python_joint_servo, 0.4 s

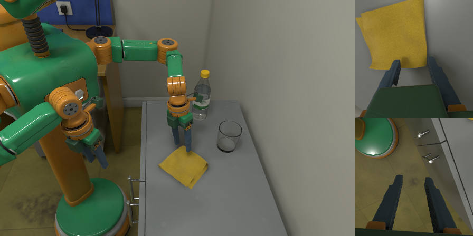R joints 94 30 -72 110 -81 100 -23, 329 -56 142, 3 14 -99, 97 24 6, 36. L joints 85 55 -85 101 80 -82 -48, 417 213 51, 20 -2 -98, -98 9 -20, 44. Torso joints 725. Camera 761 -264 738, -45 57 -69, 76 65 5
right.servo_j([1.638, 0.527, -1.252, 1.918, -1.406, 1.739, -0.393])
right.gripper.move(0.036)
left.servo_j([1.486, 0.960, -1.491, 1.770, 1.395, -1.433, -0.843])
left.gripper.move(0.044)
torso.move(0.725)

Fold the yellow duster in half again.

right.servo_j([1.637, 0.527, -1.252, 1.916, -1.405, 1.739, -0.395])
left.servo_j([1.477, 0.962, -1.494, 1.776, 1.382, -1.421, -0.839])
